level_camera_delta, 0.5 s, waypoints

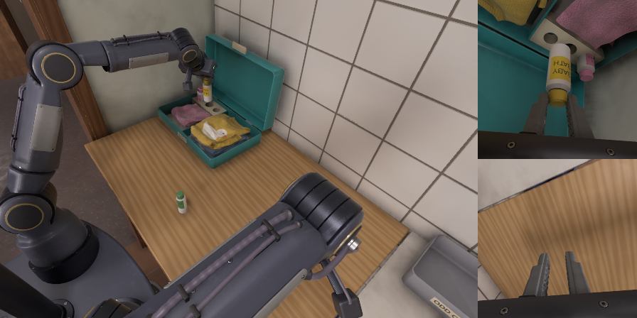R 128 459 211, 16 97 21, -90 23 -38, 20. L -99 483 884, 20 77 61, -95 0 31, 22. Base. Camera 670, 2 71 71, 100 -3 0

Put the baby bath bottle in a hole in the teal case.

R500500500 L498517548500487500496 B500500500
